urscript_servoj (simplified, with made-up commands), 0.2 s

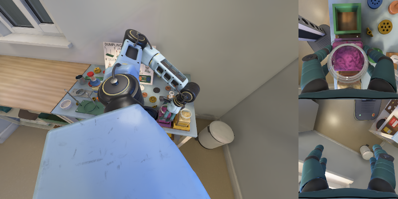R joints 0 110 30 117 -57 105 127, 343 -335 413, 0 0 -100, 0 100 0, 112, tips 19 -66 131, 19 66 131, -19 66 131, -19 -66 131. L joints 97 74 -123 133 -98 88 117, 269 301 105, -29 19 -94, 54 84 0, 67, tips 19 41 131, 19 -43 131, -19 -42 131, -19 42 131. Torso joints 761. Base. Head 69 54. Camera 79 69 631, 21 55 -81, 93 -36 0
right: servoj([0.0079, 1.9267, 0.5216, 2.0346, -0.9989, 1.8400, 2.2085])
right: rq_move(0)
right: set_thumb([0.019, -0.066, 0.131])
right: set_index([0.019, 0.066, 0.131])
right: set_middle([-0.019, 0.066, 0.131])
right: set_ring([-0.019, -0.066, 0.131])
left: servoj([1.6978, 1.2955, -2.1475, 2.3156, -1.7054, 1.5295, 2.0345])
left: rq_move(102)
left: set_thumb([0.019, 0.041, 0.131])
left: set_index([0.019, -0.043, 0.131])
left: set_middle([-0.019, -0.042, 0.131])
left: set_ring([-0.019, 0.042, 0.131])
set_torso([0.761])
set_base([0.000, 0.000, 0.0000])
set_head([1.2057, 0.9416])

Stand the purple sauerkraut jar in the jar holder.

right: servoj([0.0096, 1.9239, 0.5206, 2.0357, -1.0003, 1.8413, 2.2086])
left: servoj([1.6623, 1.2728, -2.1606, 2.2915, -1.7345, 1.4908, 2.0409])
left: rq_move(134)
left: set_thumb([0.019, 0.013, 0.125])
left: set_index([0.019, 0.000, 0.120])
left: set_middle([-0.019, 0.000, 0.120])
left: set_ring([-0.019, 0.000, 0.120])
set_base([0.000, 0.000, -0.0005])
